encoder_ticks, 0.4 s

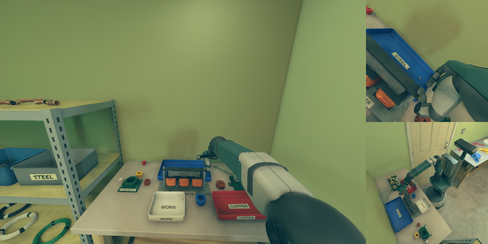R joints -5 11 92 38 0, 632 69 993, 5 0 -100, 99 9 5, 12, tips 20 27 107, 18 65 108, 6 44 74. Torso joints 423. Camera 33 177 1424, 96 4 -26, 4 -100 0
1987,2169,3090,2482,2048,12,20,27,107,18,65,108,6,44,74,423

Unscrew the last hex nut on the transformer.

1967,2124,3145,2468,2050,11,17,29,107,18,64,108,6,44,74,423
